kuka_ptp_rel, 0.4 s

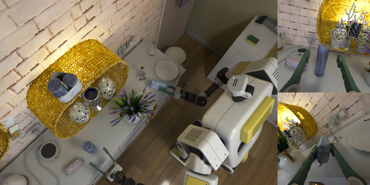R joints 54 21 -97 96 67 -12 -129, 540 0 865, 91 42 5, 39 -81 -44, 41. L joints -28 50 31 106 15 13 -119, 470 691 981, 100 6 -5, 6 -100 1, 100. Torso joints 438. Camera 253 629 2285, 25 -30 -92, -71 -70 4

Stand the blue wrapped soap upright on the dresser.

R: PTP_REL {A1 -4.00, A2 -0.21, A3 6.94, A4 2.18, A5 -4.45, A6 -0.67, A7 37.57}
R: GRIP(32.3)
